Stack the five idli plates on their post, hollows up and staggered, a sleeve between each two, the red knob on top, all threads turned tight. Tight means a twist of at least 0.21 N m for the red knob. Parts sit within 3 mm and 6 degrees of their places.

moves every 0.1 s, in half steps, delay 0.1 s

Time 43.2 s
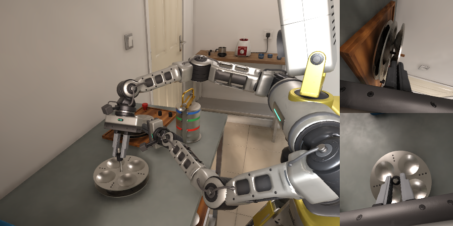C525 R456621417486587452404500528017e525567482 L467630490441513580492401511002e532624382

R500540500e499510498
R500524500e497508497
R500512500
R500504500500502500517
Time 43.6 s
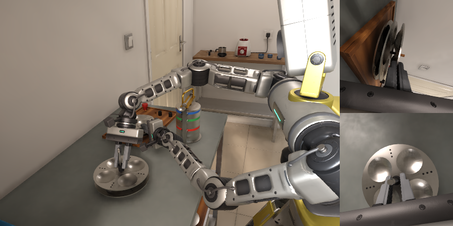C525 R456629417486587452404500528017e524569482 L467630490442513580492401511002e532624382

hold
hold
hold
R501498502
R503490514
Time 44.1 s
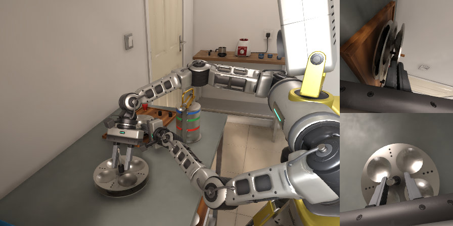C525 R456629417486587452404500529034e524569482 L467630490442513580492401511002e532624382

R507480525
R511474532
R509470539
R502464561500510500500
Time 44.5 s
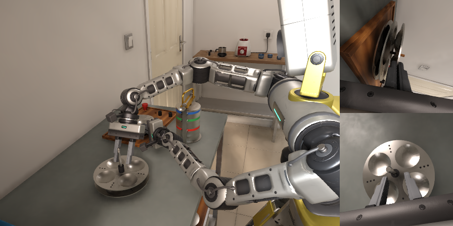C525 R458625423486587452404500529034e527566488 L467630490442513580492401511002e532624382

R497460584500518500500
R498460598500522500500
R500464604499524498500
R502468605499522498500
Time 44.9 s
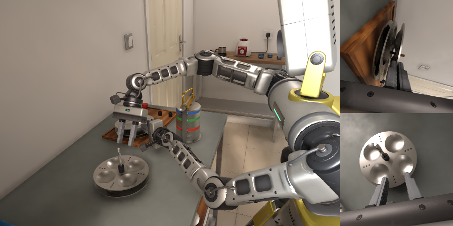C525 R458616442479587455409500542034e535562500 L467630490441513580493401511002e532624382

R505472606500520500500
R510480609500520500500e546490548
R514484609500522500500e550490546
R518490608498520501500e549498544
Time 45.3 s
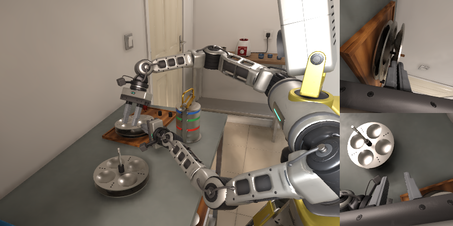C525 R459611466472586458417500556034e545560511 L467630490441513580493401511002e532624382

R520498607498518501500 L500500500500500500500
R523504609500518500500
R526510607500520500500
R528518605500520500500
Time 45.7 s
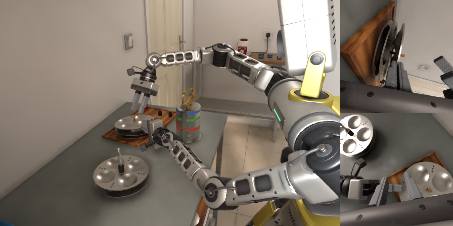C525 R464610490465586462427500568034e556562520 L467630490441513580493401511002e532624382

R530524604500520500500
R531528603500522500500
R533532601500524500500
R534538598502524499500e540512518
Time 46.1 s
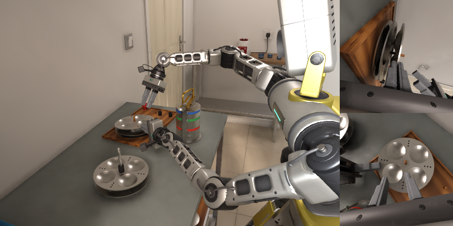C525 R471616513459585468439501579034e566567526 L467629490441513580493401511002e532624382

R531538591502524499500
R520522557
R507508519500504500500 Le492496496
R499502503500502500500 L500498500e487492494
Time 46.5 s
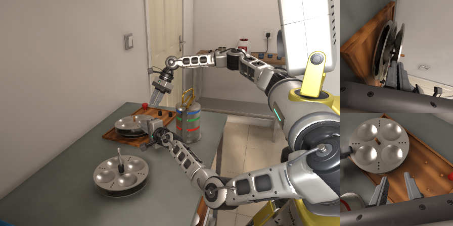C525 R476622529456586474450500586034e571569528 L467630490441513580493401511002e532624382

R509516533502512499500 L500478500511500507500e502504499
R525536572501524497500 L499452498522500514500
R529542583501528497500 L501446489517500513500
R525540572501526497500 L500450477
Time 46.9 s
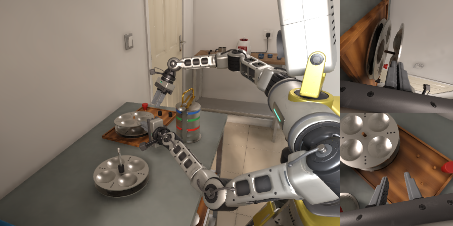C525 R480627539454586480461500592034e574571529 L467623490441502581499400501002e533626381

R512524542502516499500 L499464448503496501500
R505508515500506500500 L502476419
R501500502 L505480405501496502500
L506478401501494502500
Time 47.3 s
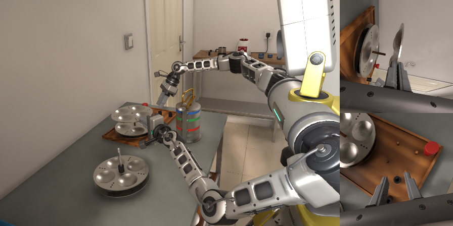C525 R482632547452587485470500595034e575572530 L467616476439500579500400500002e528629365

L504478401503494501500
L502476402503496501500
L502474402503496501500
L502474402
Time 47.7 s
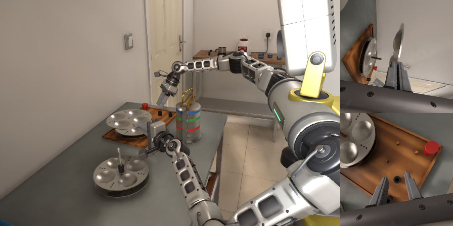C525 R482632547452587485470500595034e575572530 L468611454436499577501400499002e527631344

L502474402503496503500
L500474401
L501478400501496502500
L501482400500494500500
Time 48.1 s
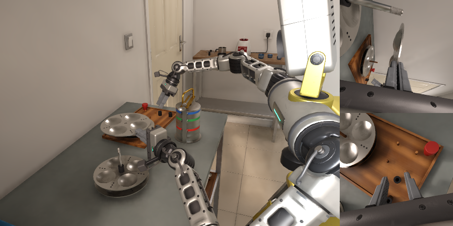C525 R482632547452587485470500595034e575572530 L469605432434498575502400498002e529628324

L501488400500492500500
L503494404500490500500
L505500416499490498500
L504504433499490498500
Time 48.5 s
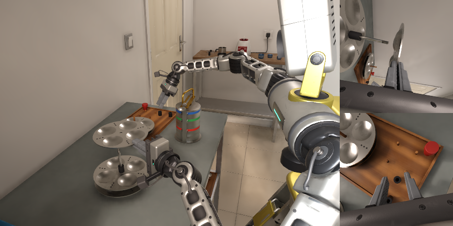C525 R482631547452587485470500595034e575572530 L471603411430499571501400499002e537623306

L501504461
L498502488500498500500
hold
hold
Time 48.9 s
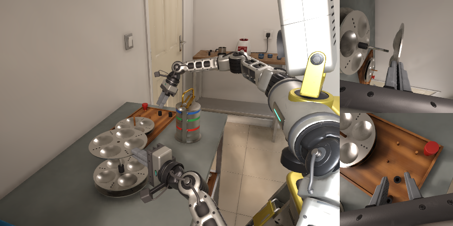C525 R482632547452587485470500595034e575572530 L471604404427500569500400500002e540622303

R499518498 L498516501
R499538498 L496530501501498502500
R499544498 L498528501
R500538500 L500516500
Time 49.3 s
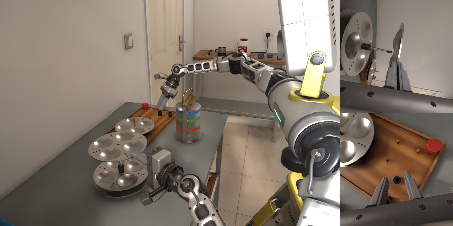C525 R482637547453587485470500595034e574574530 L470608404427500568500400500002e543626304

R502522499 L498510501
R499508498500500500466 L496510501500500500500
L498510501
R500500500 L500510500
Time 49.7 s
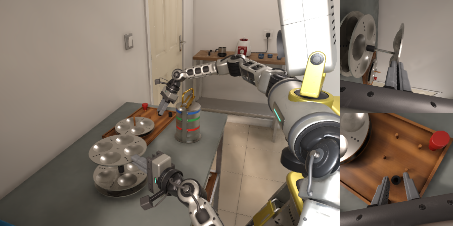C525 R482641547452587485470500595018e573575529 L470611404427500568501400500002e544627305

hold
hold
hold
R500480500 L500520500
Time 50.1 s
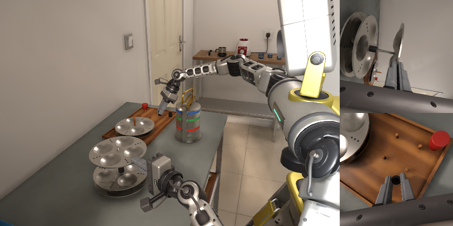C525 R482641547453587485470500595018e573575529 L470612404427500568500400500002e544627305

R499458498 L500542500500500500500
R496442482500498500500e509476501 L500554500
R490436465500494500500e506474500 L500554500
R481446439500488500500e497478497 L499544498
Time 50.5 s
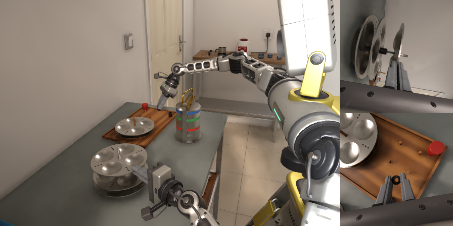C525 R481629543453587484468500595018e575571530 L470623404427500568500400500002e550632307

R475464416501484502500e492482496 L500528500499500498500
R473474404501482502500 L500512500
R472476400498482501500 L500504500500500500513
R472480400498480501500
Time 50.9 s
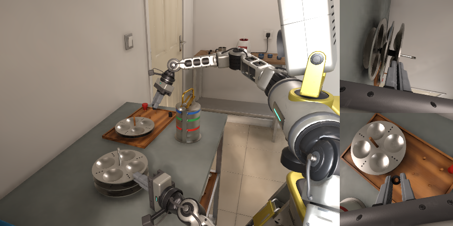C525 R475622523454586478456500590018e572567528 L470626404427500568500400500002e552634308

R474482401498478501500 L502500499
R474480401498478501500 L511498490
R474480401500478500500e461480480 L523500486497500499500
R476482400500478500500e454482476 L539504503494504494500
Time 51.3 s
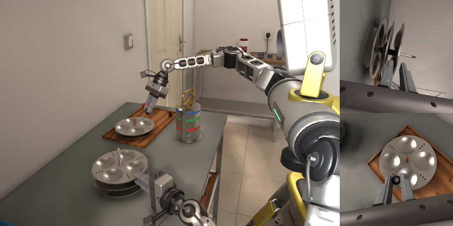C525 R469618497459586470440500580018e564564525 L474627403427502568499400502015e554633306

R476482400500478500500e455484473 L553506530489508487500
R478484400500476500500e452488470 L547506564483512482500
R478482400500474500500e452486466 L538506593478514480500
R479484402500474500500 L522504607478512480500
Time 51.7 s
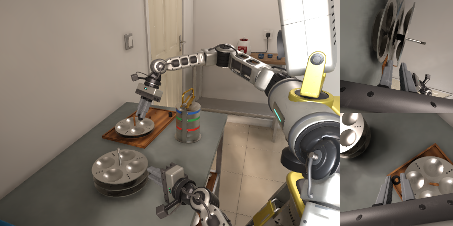C525 R465614478465586464428500569018e553561518 L483628416433518572488402513015e543629309

R481484401500476500500 L510500609480510484500
R483484400500476500500 L497498609482508485500
R483482400500474500500 L488498608485508486500
R484484400500474500500 L480500606486506490500
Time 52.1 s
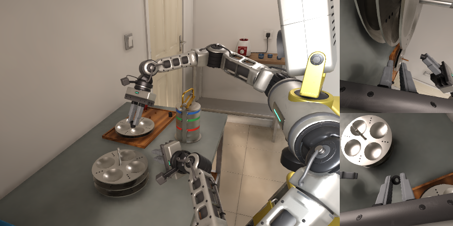C525 R460611455473587458415500553018e542560507 L483628440442536573478407528015e525626331

R486484399500474500500 L475502604489504491500
R489482400500474500500e454494435 L473504605490504491500
R490482404500476500500e460492433 L470508603491502493500
R492484416500480500500e466496438 L472514603494502494500
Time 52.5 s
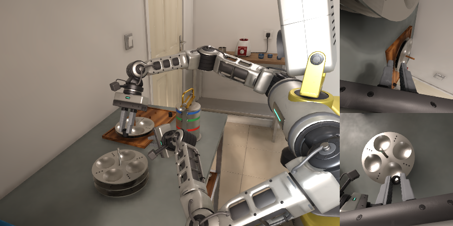C525 R458607433482587454407500536018e531558493 L476629464446546571473411537015e518619355

R496488434500484500500e477500451 L473518598494502496500
R498494465500490500500e488500472 L479520586497502497500
L487520566499500496500
R500500500498500501500 L491512535499500498500
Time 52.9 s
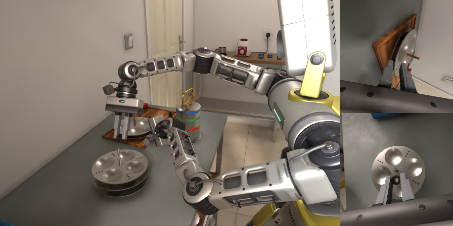C525 R457605424486587452404500528018e528558486 L472633483449550570471413540015e519613375

L495504510
hold
hold
R498500488 L491508510
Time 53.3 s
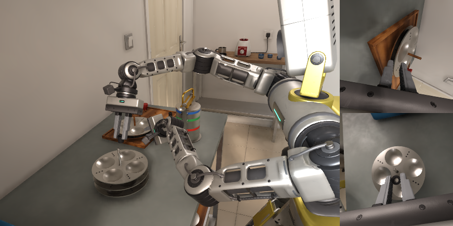C525 R457605424486586452404500528018e528559486 L472634484449550570471413540015e519612377

R495502474 L483516519
R493504468 L485516518
R492504471 L488512515
R496508482 L490506514
